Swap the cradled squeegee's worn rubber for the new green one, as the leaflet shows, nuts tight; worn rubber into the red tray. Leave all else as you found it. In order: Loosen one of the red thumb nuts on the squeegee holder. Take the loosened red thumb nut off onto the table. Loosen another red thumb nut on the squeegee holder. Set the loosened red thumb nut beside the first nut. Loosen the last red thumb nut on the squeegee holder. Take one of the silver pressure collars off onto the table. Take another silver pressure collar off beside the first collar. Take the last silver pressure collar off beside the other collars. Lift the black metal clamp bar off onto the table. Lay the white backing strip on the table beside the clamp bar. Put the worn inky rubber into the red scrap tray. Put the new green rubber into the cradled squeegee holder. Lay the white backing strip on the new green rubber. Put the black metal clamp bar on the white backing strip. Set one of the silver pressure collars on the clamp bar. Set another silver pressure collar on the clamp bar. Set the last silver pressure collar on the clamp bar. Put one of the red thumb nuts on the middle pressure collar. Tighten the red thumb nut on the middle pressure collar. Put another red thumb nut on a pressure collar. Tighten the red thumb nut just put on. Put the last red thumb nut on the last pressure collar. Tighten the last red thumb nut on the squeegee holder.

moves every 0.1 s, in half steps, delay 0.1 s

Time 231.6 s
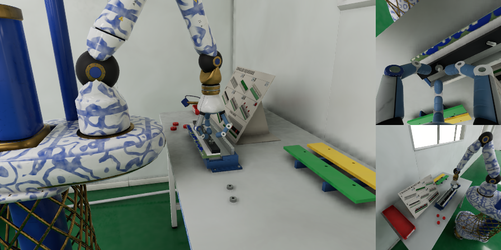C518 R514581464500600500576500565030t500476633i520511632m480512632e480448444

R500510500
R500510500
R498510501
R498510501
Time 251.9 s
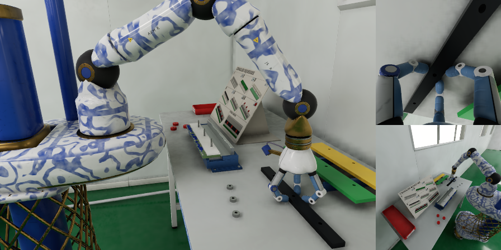C518 R564602403505600499598496518035t500470633i518514631m481514631e508479414

R500494500t500496502i510503503
R500484500t500499501m493502502
R500468500i503500501m498500501
R498442501500504500500m499499501
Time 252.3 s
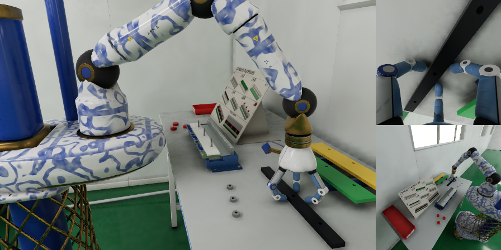C518 R564600403505600499598496518050t500466634i528517634m472517633e507477414

R496418506500508500500t500499501i502501503m498501503
R485408522500510500500t500497503i503501504m497501504
R470412542500512500500
R455436566498514501500
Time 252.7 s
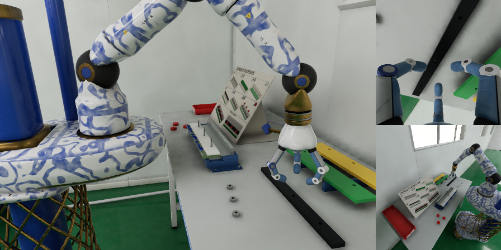C518 R562583406505600498599495512055t500465636i531518637m469518637e499464419

R445462585499514503500
R438484594499514503500
R436496595499516503500
R436500595499518503500
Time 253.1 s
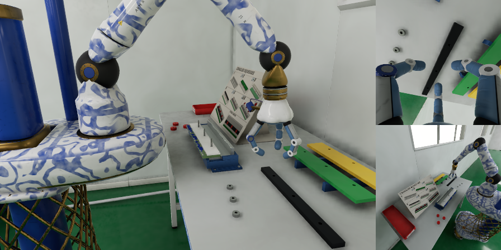C518 R550576423505600496600495502056t500464637i531518637m468518638e490454432

R436500595498518501500
R436500595498516501500
R436500595498516501500
R435500593499518503500
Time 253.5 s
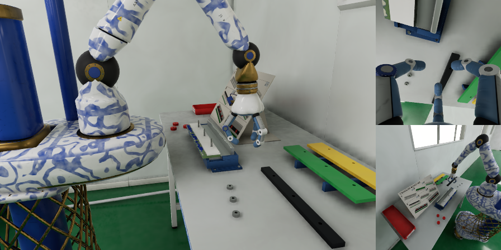C518 R536576443504600494599495489056t500464637i531518637m468518638e483450444

R436500595499518503500
R436500595498516501500
R436500595498514501500
R435500593498514501500
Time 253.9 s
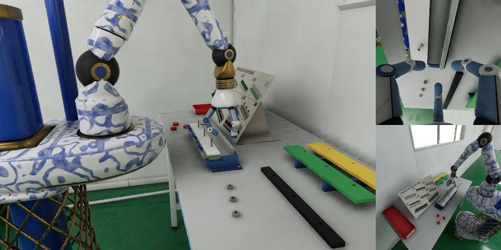C518 R522576463503600492597495477056t500464637i531518637m468518638e474448456

R437502592498512501500
R444516583498510501500
R454530567500508500500
R473534539501506502500
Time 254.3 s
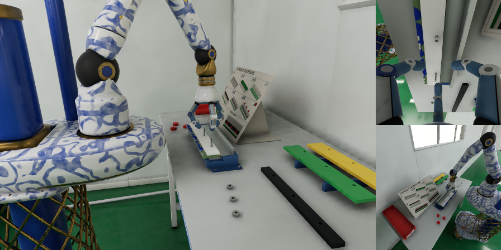C518 R510579481503599489595494469056t500464637i531518637m468518638e469449467

R488530515
R499518503502502499500
hold
hold
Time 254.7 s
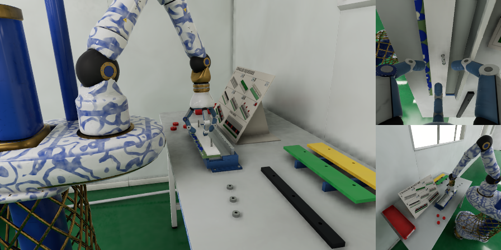C518 R507584485502599490594494466056t500464637i531518637m468518638e471452470

hold
R500500500
R500502500
R500504500
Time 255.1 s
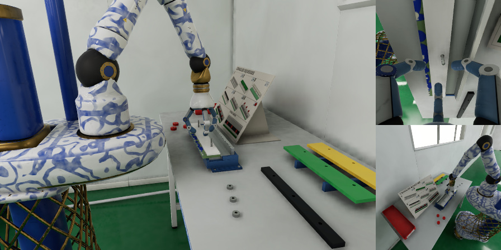C518 R507584485502599490594494466056t500464637i531518637m468518638e471452470

R500506500501498502500
R500510500
R500512500
R500510500
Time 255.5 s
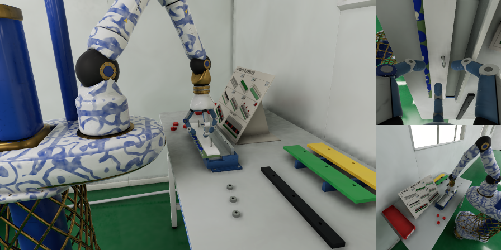C518 R507586485502600490594495467056t500464637i531518637m468518638e472453470

R500510500
R500510500
R500510500
R500510500
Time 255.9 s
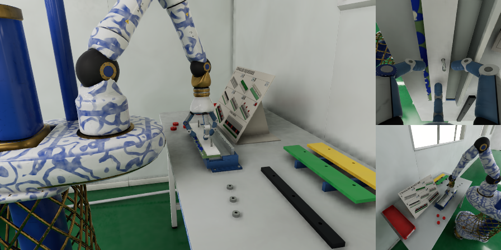C518 R507588485502600490594495467056t500464637i531518637m468518638e473454471

R499510498
R500510500
R500508500
R500498500
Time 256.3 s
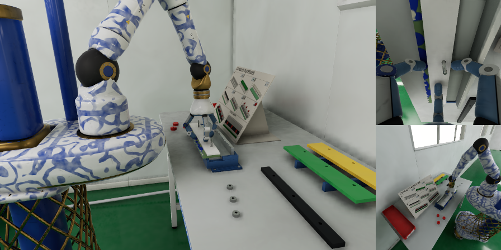C518 R507590485502600490594495467056t500464637i531518637m468518637e474455472

hold
hold
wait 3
R500500500t500505496i495498495m504498495
R500502500t500506495i491495495m509495495
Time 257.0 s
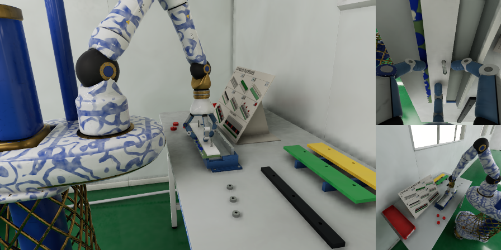C518 R507589485502600490594495467054t500465636i530517636m470517636e474455472

R500504500t500506496i491495496m509495496
R499506498t500507499i502501501m503498499
Rt500496503i502500500m501500499
R500504500t500498502i498497498m503499498
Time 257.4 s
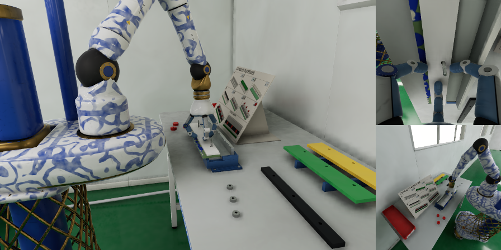C518 R507590485502600490594495467044t500469634i528518634m476514633e475456472

Rt500500501i494495497m505497497
R500502500t500501501i496497498
Rt500503498i494495496m504497498
Rt500504497i493495496m504498499
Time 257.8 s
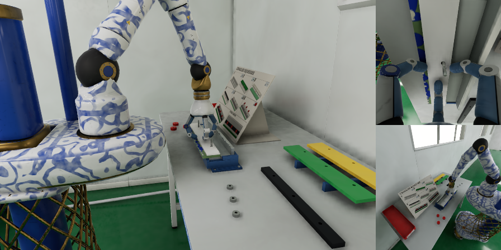C518 R507590485502600491594495467041t500468635i527517634m481511630e475456472

Ri493494496
Rt500505498m502499500
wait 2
R500500500503500501500
R500498500507500502500
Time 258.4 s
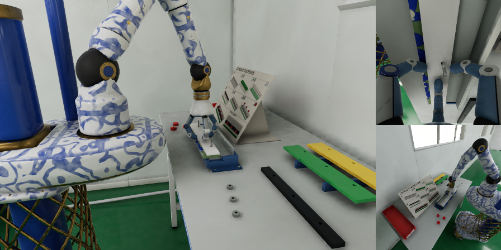C518 R507590485502600491594495467039t500468634i527517633m484509629e475456472

R502498499514500504500
R502494499518502502500
R502478499511502502500
R500464500
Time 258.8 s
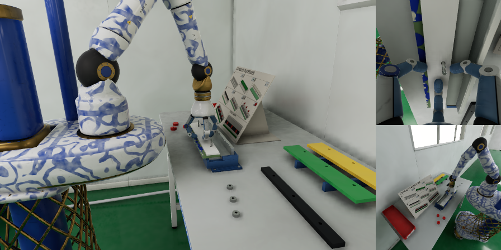C518 R508590485500600500594500466038t500468634i526517633m484509629e478453465

R500458500
R500458500
R500462500
R500472500
